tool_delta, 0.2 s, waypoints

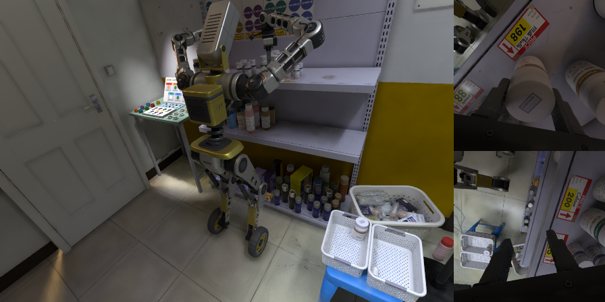R 191 248 1224, 0 100 -1, 16 1 99, 48. L -56 277 1569, -1 100 0, 4 0 100, 56. Base. Camera 1448, -8 53 84, 99 15 0

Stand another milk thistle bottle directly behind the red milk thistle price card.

R500500500 L500500502500500500490 B500500500
